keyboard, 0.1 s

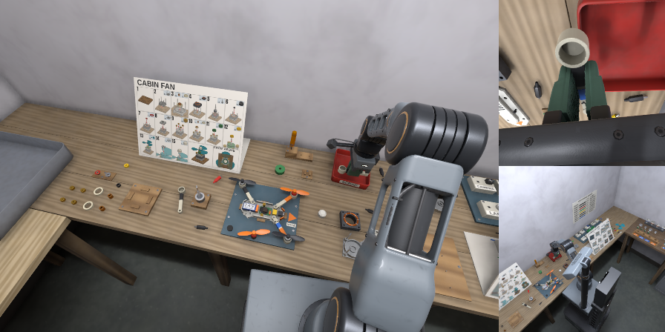R 356 658 495, -1 100 0, 19 0 98, 11. Base. Head 8 52. Camera 748, 0 79 62, 100 0 0

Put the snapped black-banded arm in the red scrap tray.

> d11 f6 w4 e3 x11
